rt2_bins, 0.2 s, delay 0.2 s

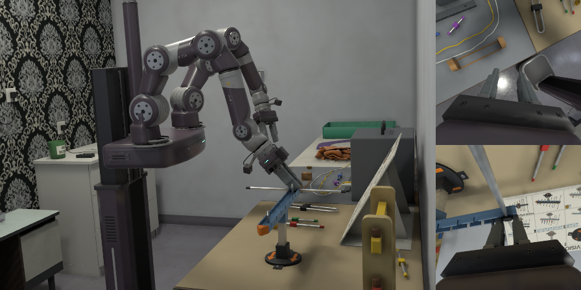R 509 -197 167, 65 -6 -76, 10 100 1, 21. L 341 423 211, 25 -34 -91, -67 -73 9, 40. Base. Camera 685 -1685 535, -26 95 -16, 97 25 -6

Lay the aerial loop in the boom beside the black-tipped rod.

0 128 128 138 128 128 128 198 128 128 128 128 128 128 147 128 128 128
